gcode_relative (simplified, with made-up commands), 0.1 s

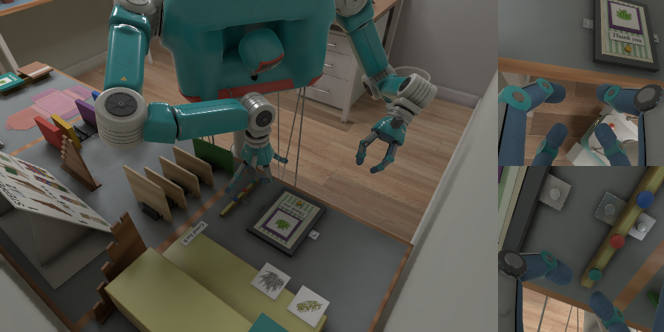R 305 -48 42, 1 -1 -100, -93 -36 -1, 23, tips 0 -18 111, 96 0 109, 0 19 112, -95 0 110. L 390 218 99, 36 -66 -66, -11 -73 68, 39, tips 0 26 123, 26 0 123, 0 -26 123, -27 0 123. Camera 930 -203 691, -71 15 -68, 24 97 -3

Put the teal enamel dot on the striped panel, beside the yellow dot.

T1 G91 G1 X-1.7 Y-1.3 Z0.0 A-0.1 B0.0 C0.4 S22.6
